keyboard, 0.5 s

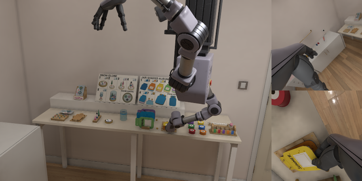R 311 880 1835, -24 30 92, 4 95 -30, 0, tips 15 39 124, 21 53 126, 5 52 125, -12 43 55, -28 40 51. L -98 29 983, 0 100 0, 93 0 -37, 96, tips 15 12 123, 26 -105 124, 5 -106 125, -16 -106 122, -40 -102 103. Base. Camera 1783, 1 29 96, 100 -2 0

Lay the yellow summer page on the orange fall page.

R> w2 k11 j2 z7 thumb 0 -7 1 index 1 9 1 middle 0 7 0 ring 0 0 1 little 0 -1 1
